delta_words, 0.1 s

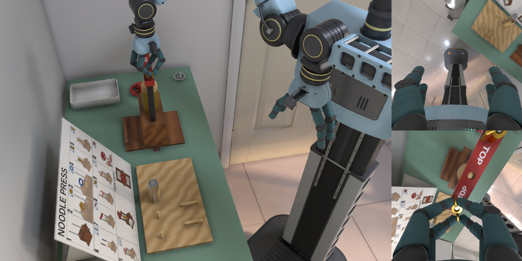R -147 741 1015, 0 100 -1, 80 1 60, 2, tips 18 -11 128, 19 7 127, -19 12 129, -19 -7 127. L 246 611 633, 0 100 0, -70 0 71, 112, tips 19 66 131, 19 -66 131, -19 -66 131, -19 66 131. Base. Camera 1083, 1 71 71, 100 -1 0

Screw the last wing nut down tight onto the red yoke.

R away 1 tipaway 0 open 13t500492500i500510501m500508500r500490501 L away 1 B500500500
